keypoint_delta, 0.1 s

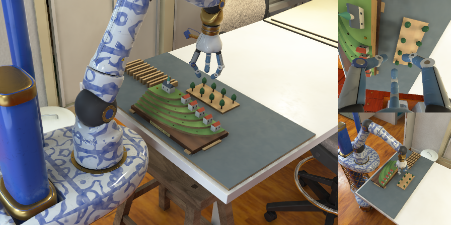R 155 724 1339, 0 100 0, 93 0 38, 38, tips 0 -27 146, 23 14 146, -23 13 146. Base. Camera 864, 2 55 83, 100 -4 0

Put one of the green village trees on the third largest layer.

R519538503500501496506500505t500500500i500500500m500500500 B500500500
